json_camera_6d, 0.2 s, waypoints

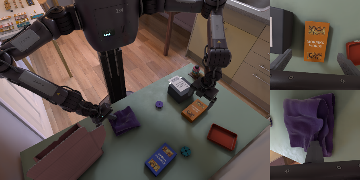R -118 151 885, 54 32 77, -69 70 19, 0. L 338 56 840, 3 63 77, 62 59 -51, 107. Base. Camera 805, -3 -63 -77
{"right": {"position": [-0.118, 0.151, 0.885], "rotation": [0.479, 0.636, -0.605, -0.688, 0.700, 0.191], "gripper": 0.000}, "left": {"position": [0.338, 0.056, 0.840], "rotation": [0.780, -0.496, 0.381, 0.625, 0.592, -0.509], "gripper": 0.107}, "base": [0.000, 0.000, 0.000]}

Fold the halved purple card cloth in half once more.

{"right": {"position": [-0.116, 0.151, 0.883], "rotation": [0.482, 0.640, -0.598, -0.729, 0.672, 0.130], "gripper": 0.020}, "left": {"position": [0.338, 0.056, 0.840], "rotation": [0.780, -0.495, 0.382, 0.625, 0.593, -0.508], "gripper": 0.107}, "base": [0.000, 0.000, 0.000]}
